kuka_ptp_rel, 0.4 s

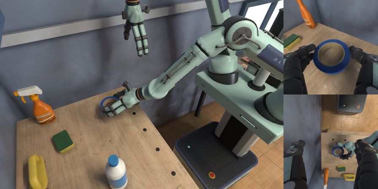R joints -8 14 -12 85 -46 96 -120, 550 -359 1201, 0 0 -100, 0 100 0, 152, tips 0 -92 177, 15 90 178, -15 90 178. L joints -51 70 -29 86 -22 -27 123, 733 -277 947, 64 -57 -52, -70 -70 -10, 103, tips 0 66 176, 15 -56 178, -15 -63 178. Torso joints 535. Camera 879 337 1581, -34 -64 -68, -88 47 0

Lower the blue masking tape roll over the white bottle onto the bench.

L: PTP_REL {A1 -0.56, A2 -1.67, A3 -0.26, A4 0.27, A5 -2.74, A6 1.41, A7 1.83}
L: GRIP(88.8)
